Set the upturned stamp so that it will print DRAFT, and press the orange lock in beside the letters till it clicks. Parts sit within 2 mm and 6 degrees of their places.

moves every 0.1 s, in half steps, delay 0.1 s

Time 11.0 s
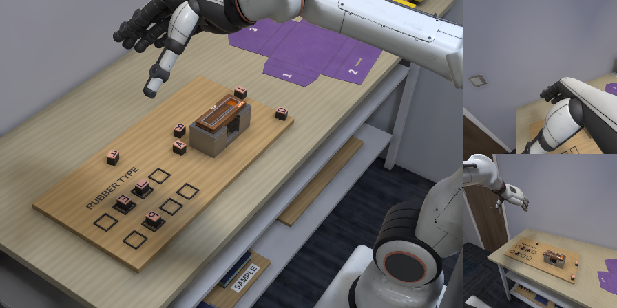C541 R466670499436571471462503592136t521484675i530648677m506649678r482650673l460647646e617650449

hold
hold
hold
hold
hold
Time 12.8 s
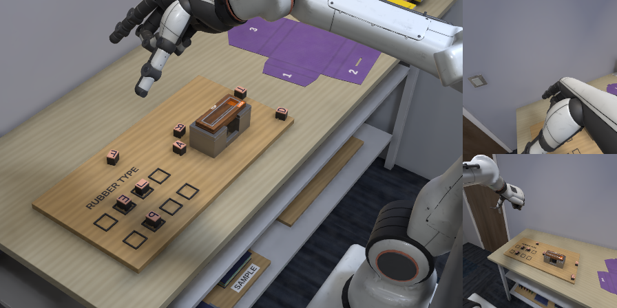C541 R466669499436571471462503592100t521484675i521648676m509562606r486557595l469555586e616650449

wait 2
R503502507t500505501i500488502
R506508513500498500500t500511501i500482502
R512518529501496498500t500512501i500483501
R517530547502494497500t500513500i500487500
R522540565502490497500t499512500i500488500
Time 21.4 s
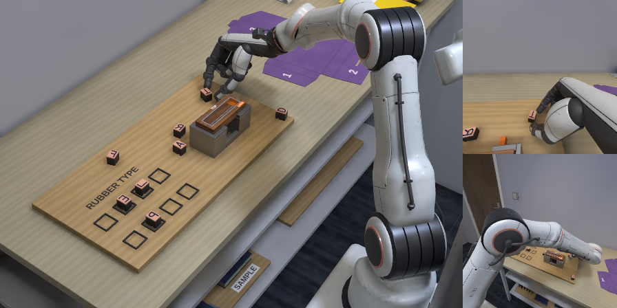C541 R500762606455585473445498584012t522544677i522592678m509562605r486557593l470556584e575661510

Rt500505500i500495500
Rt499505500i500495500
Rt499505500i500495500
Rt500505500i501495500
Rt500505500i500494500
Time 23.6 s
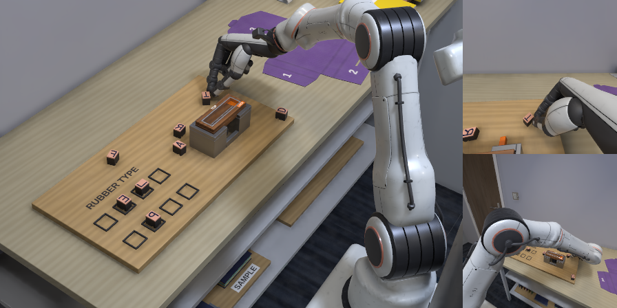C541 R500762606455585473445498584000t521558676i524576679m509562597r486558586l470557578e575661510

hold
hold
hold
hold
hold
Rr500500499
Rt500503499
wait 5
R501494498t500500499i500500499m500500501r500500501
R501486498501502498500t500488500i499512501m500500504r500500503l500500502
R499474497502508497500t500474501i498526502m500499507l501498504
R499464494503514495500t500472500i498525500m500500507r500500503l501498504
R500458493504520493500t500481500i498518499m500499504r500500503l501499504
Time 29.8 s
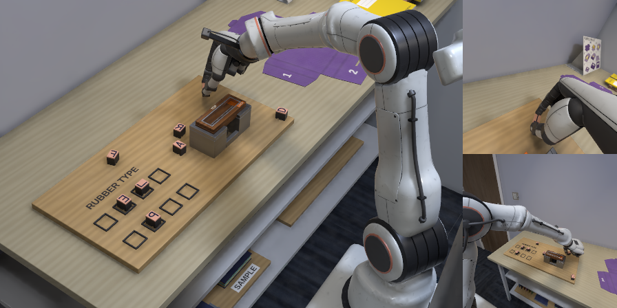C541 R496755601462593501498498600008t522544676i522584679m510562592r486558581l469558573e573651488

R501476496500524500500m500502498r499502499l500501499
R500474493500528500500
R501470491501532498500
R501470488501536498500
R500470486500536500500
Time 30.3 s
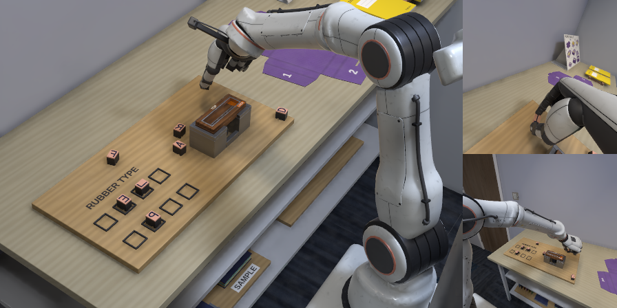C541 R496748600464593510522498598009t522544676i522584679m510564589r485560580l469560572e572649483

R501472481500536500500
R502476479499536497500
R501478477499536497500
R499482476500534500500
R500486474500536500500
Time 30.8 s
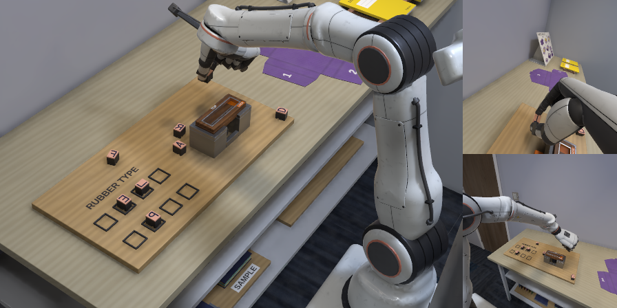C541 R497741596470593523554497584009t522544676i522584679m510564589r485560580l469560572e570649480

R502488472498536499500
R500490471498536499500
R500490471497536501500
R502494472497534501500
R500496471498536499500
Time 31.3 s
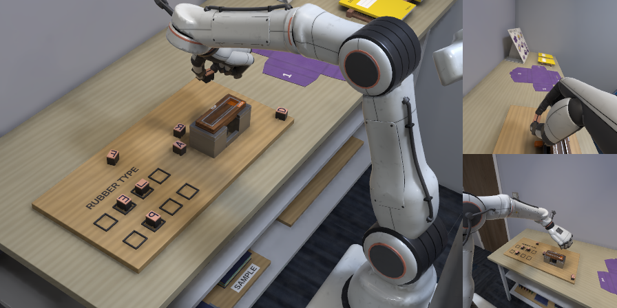C541 R497737589479592533581497559009t522544676i522584679m510564589r485560580l469560572e563651482

R500498471497536498500
R500498471496536499500
R502498472497536501500
R501498469498536499500
R501500469498536499500
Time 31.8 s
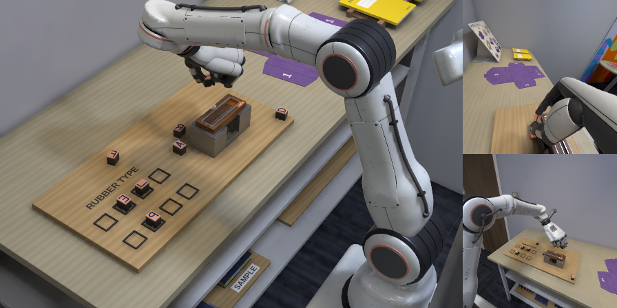C541 R498736582490592537595497532009t522544676i522584679m510564589r485560580l469560572e556655485

R501500469497536501500
R500502471497536501500
R501502469497536501500
R501502469497534501500
R501500469497534501500
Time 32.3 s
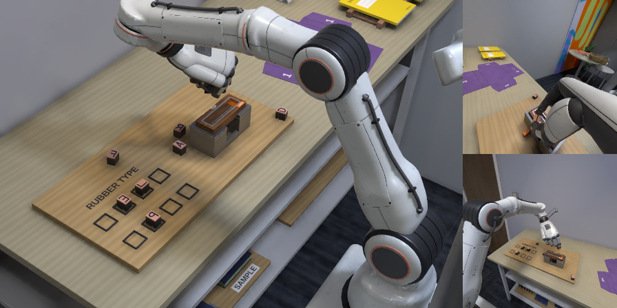C541 R498736574503592538600498498009t522544676i522584679m510564589r485560580l469560572e547660489

R501502469497536501500
R502504468498536499500
R502504468498536499500
R502508468497536501500
R502510468496534502500
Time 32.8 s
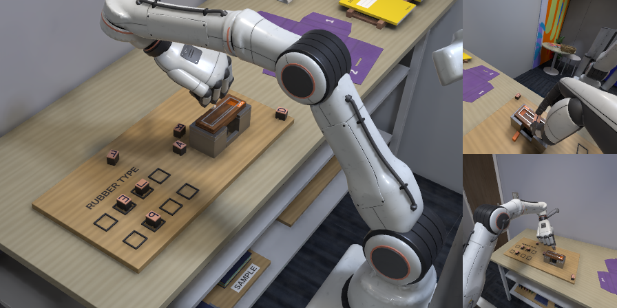C541 R499736566516592536594498465009t522544676i522584679m510564589r485560580l469560572e541665493

R502514472497530501500
R502518482497524501500
R501520491
R502512497
R502506497
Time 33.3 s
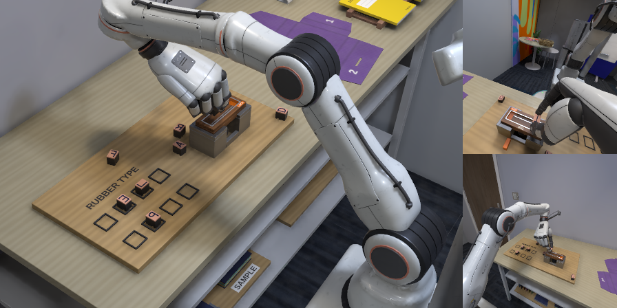C541 R500740560523593530583497444009t522544676i522584679m510564589r485560580l469560572e538669496

hold
hold
hold
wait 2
R503498502500502500500
hold
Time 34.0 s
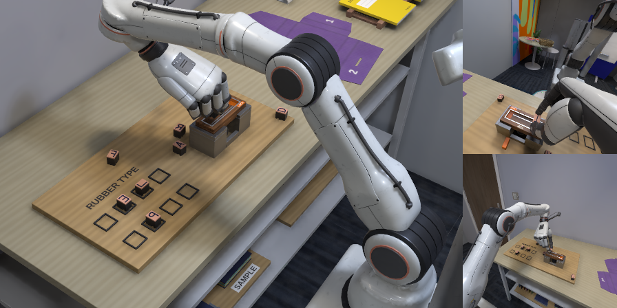C541 R500740560523593529583497444009t522544676i522584679m510564589r485560580l469560572e538669497

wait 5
R501500498
R501502498
R501504496499502502500
R499506494
R498506496499502502500
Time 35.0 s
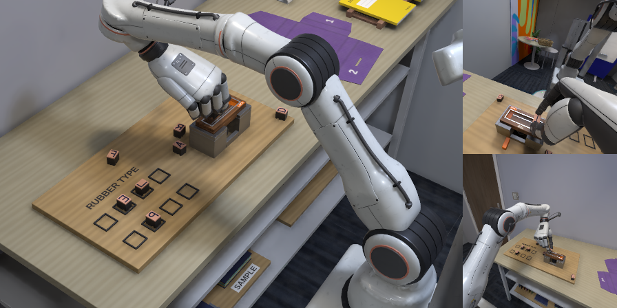C541 R500741560523593529582497443009t522544676i522584679m510564589r485560580l469560572e538670497

R498506496
R499506494
R499508494
R499508494
R499508497
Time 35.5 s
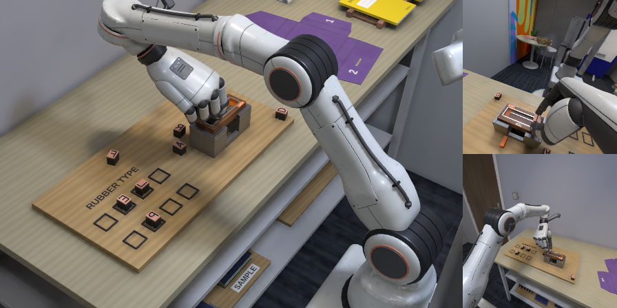C541 R499744559523593528582497442009t522544676i522584679m510564589r485560580l469560572e538670497

R499508497
R501506498
hold
hold
hold
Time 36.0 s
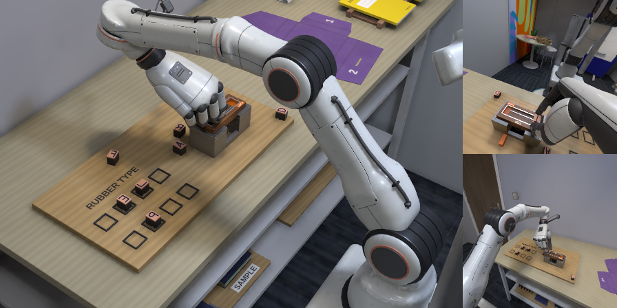C541 R498745558523593528582497442009t522544676i522584679m510564589r485560580l469560572e537671497

R501500498
hold
R503502499
hold
hold
hold
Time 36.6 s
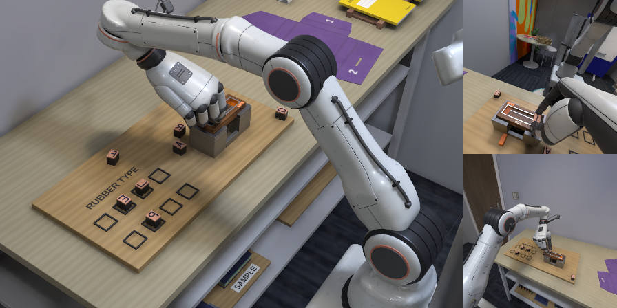C541 R498746558523593528582498442009t522544676i522584679m510564589r485560580l469560572e537670497

Rt501509498i501491497
R503500499t500499500i500499500
Ri500501500
Rt500498500i500501500
Rt500498500i500501499
R501498498t500497500i500502499
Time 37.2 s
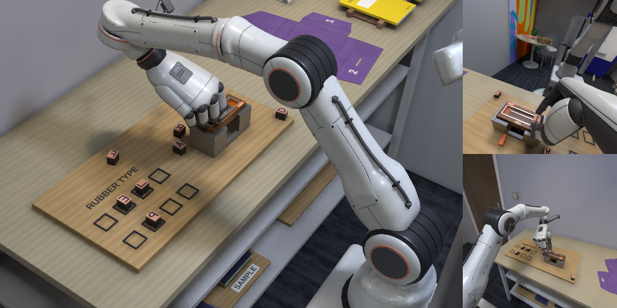C541 R498746558523593528582498442012t522543676i522587679m510564589r485560580l469560572e537670497

Rt500490500i499511499m500497504r500499502l501498504
Rt499483500i499517499m500497507r500497509l500498504
R503494499t499487500i499514500m499499511l501497508
R503488499t500495500m499500509r500499505l500499505
R498480499500492500500t500502500m499501508r500500503l501500505
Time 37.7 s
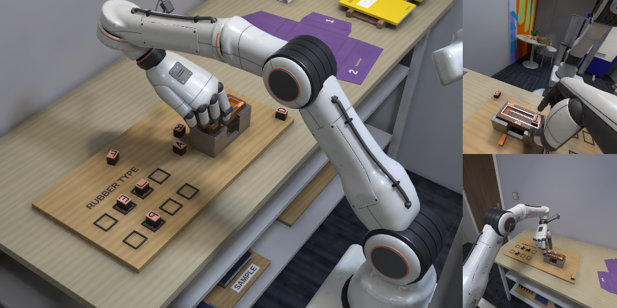C541 R498745558523593528582497442032t521528676i521602678m509561596r486557587l469557577e537670497

R493474496501482498500m500500503r500500503l501500502
R480474487501474498500m500500503l501500502
R469482485503468499500m500500503r500500503l500500502
R463492483504466498500r500500503l500500502
R465498484504466498500
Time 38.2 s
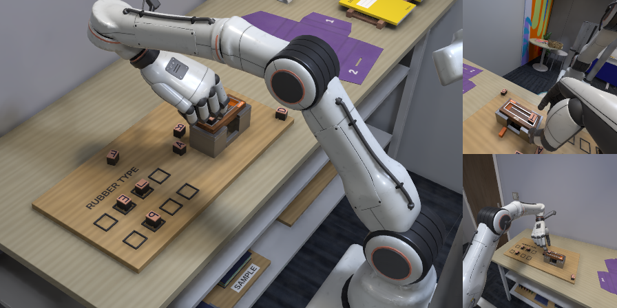C541 R494740556518593533591497459032t521530676i521604678m509561604r486557591l469557582e538668492

R467500485503464499500l501499501
R469500485504464501500l501499501
R469502485504466501500
R469504485504466501500
R471504486502466501500
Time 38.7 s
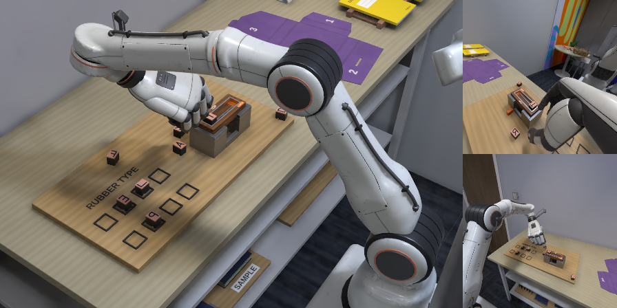C541 R483740553507591540599497490032t521530676i521604678m509561605r486557594l470556584e538664484

R473504487502466501500
R473504487503464502500
R473504487503464502500
R474502488502466501500
R473504490502466501500
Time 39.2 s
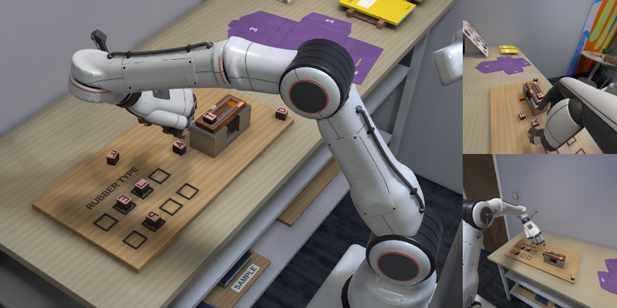C541 R473742549491590543596497526032t521530676i521604678m509561605r486557594l470556584e543659476

R473504490503464502500
R475504491503466502500
R474504488502466504500
R473504490502464504500
R473504490502466501500
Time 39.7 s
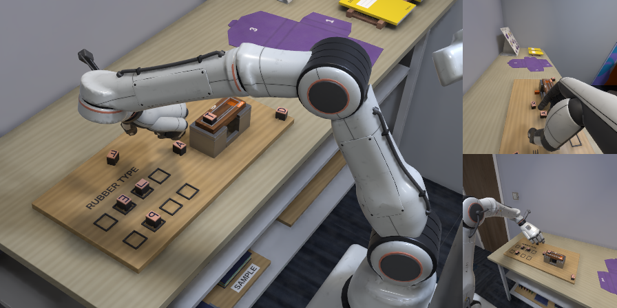C541 R465744546477589540584497554032t521530676i521604678m509561605r486557594l470556584e548655472

R473506490502466501500
R472506488502466504500
R472506488502464504500
R471508490502464504500
R472510491502466504500
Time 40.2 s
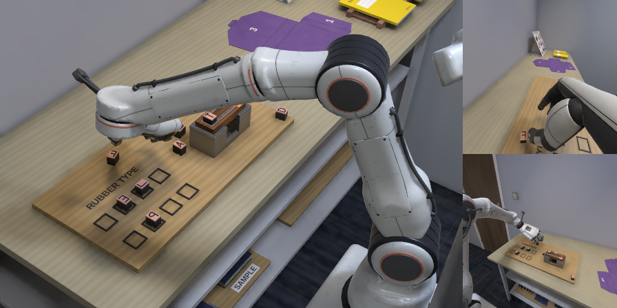C541 R456746543464588532562497579032t521530676i521604678m509561605r486557594l470556584e554652470

R472514491499466504500
R472518491499466504500
R482522495501470503500
R491524499501476503500
R500516500501486503500
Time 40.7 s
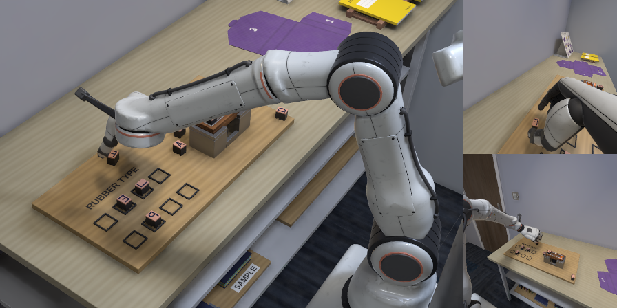C541 R447751539454586520534497594032t521530676i521604678m509561605r486557594l470556584e558651469

R503506502501494503500
R503500502
hold
hold
hold
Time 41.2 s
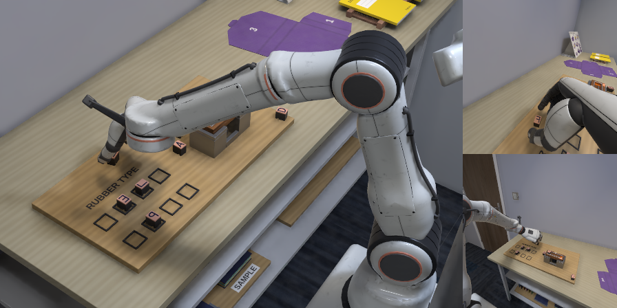C541 R447754539451586516528498596032t521530676i521604678m509561605r486557594l470556584e559650470

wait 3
R503502507t500504500i500495500
R504508512
R503518517i500495500
R503524517t500503500i500495500
R504526512t500503500i500495500
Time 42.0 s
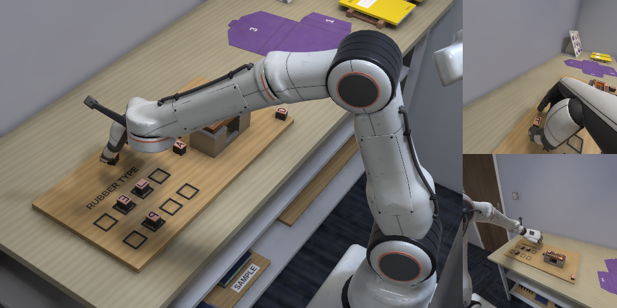C541 R447758543451586516528498596025t521534676i522599678m509561605r486557594l470556584e557651471

R504524505i500495500
R503516499t500503501i500495500
R503510499t500503501i500495500
Rt500504500i500494500
Rt500506500i500494500
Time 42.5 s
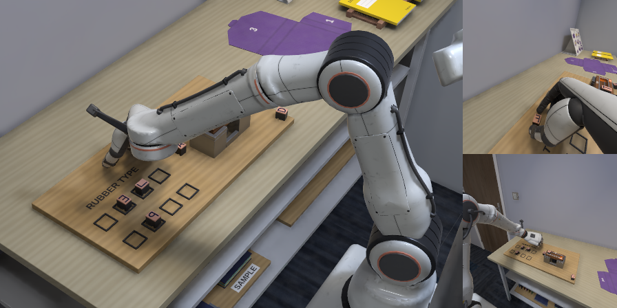C541 R447762543451586517528498596018t522538677i522592678m509561606r486557594l470556584e555652472

Rt500506500i500494500
Ri500494500
Rt499505500i500494500
Rt500505498i501495498m500500499
Rt501512496i502489496m500500496r500500497l500500497
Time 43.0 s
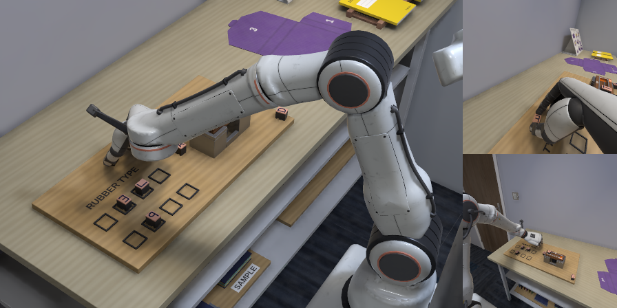C541 R447762543451586517528497596009t521543677i522586679m509561606r486557594l470556584e555652472

Rt502518494i503483493m500499495r500500496l501500496
Rt502519494i503482494m500500495r500500496l501501496
R502492501m500500495r500500496l501501496
R502482501500498500500m500500495r500500496
R502462501500492500500m500500496r500501496l501501497
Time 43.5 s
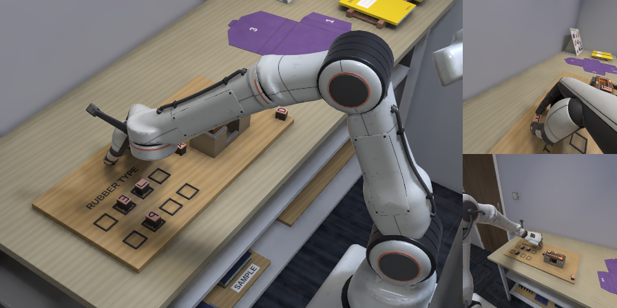C541 R447761543451586516527497596007t522545676i523585678m509562598r486557588l470557579e556652472

R503442502500484500500i502482494m500500496r500501496l500501497
R505424503500476500500m500500496r500501496l500501497
R510416507500470500500
R518418509500466500500t502518495m500500496r500501496l500501497
R527432510498468499500
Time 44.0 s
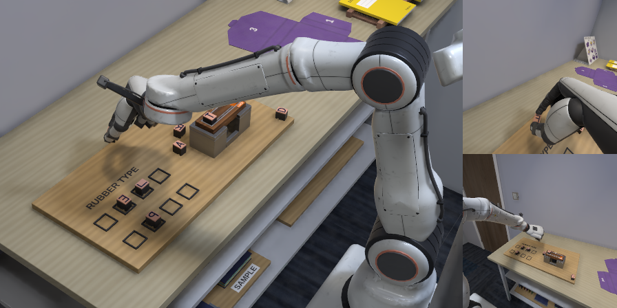C541 R448743544449586506507497600007t522545676i522585678m509562593r486558583l470558575e567648470

R532448514500472500500m500501497r500502498l500501498
R535462516500476500500
R535478516500480500500m500502498r499502499
R533484515499482502500
R531492511499484502500
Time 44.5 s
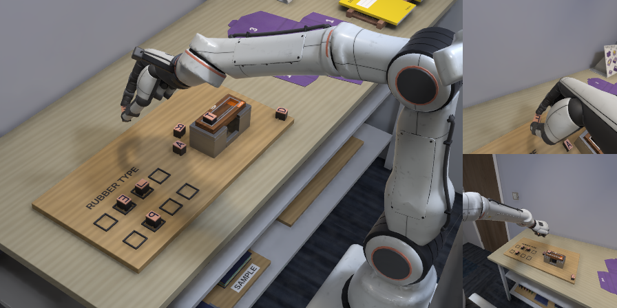C541 R457733547449586493482498598009t522545676i522585678m509564589r486560580l469559573e581645466

R528492512500486500500
R527496510500486500500
R525498509500488500500
R525500509500488500500
R522500510500488500500
